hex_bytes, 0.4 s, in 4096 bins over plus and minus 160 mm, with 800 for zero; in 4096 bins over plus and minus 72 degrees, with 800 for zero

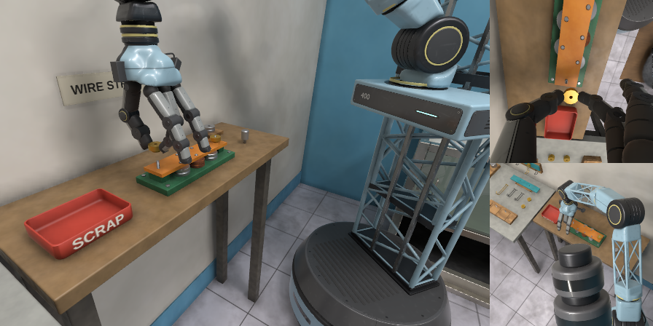R -172 195 493, 4 100 -2, 90 -4 -42, 22, tips 0 -25 175, 30 96 176, 0 21 177, -30 94 176. Camera 307, 2 43 90, 100 -4 0

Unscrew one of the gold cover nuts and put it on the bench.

6E486A8398027DDC5CF3E800800800800800800800800800800800800
